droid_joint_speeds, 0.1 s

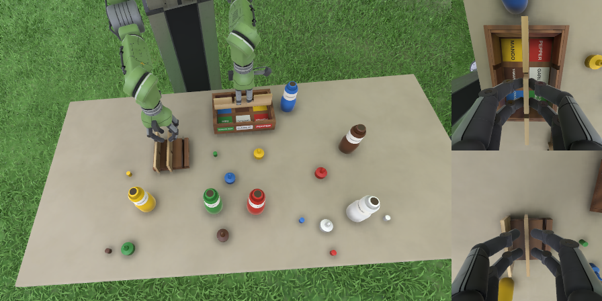R joints 0 -28 50 76 138 122 63, 408 -195 852, 0 0 -100, 25 97 0, 16, tips 18 -18 146, 18 14 146, -18 14 146, -18 -14 146. L joints -18 -33 50 85 134 127 -44, 363 110 868, 0 1 -100, 96 -28 -1, 1, tips 19 7 146, 18 -10 146, -18 -9 146, -18 9 145. Torso joints 800. Base. Camera 929 -104 1595, -46 10 -88, 31 95 -5

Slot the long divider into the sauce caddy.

[0.00, 0.00, 0.00, 0.00, 0.00, 0.00, 0.00, 0.83, 0.000, 0.000, 0.000, 0.000, 0.000, 0.000, 0.000, 0.000, 0.000, 0.000, 0.000, 0.000, 0.00, 0.06, -0.11, -0.03, 0.09, -0.14, 0.08, 1.00, 0.000, 0.000, 0.000, 0.000, 0.000, 0.000, 0.000, 0.000, 0.000, 0.000, 0.000, 0.000, 0.000, 0.000, 0.000, 0.00]
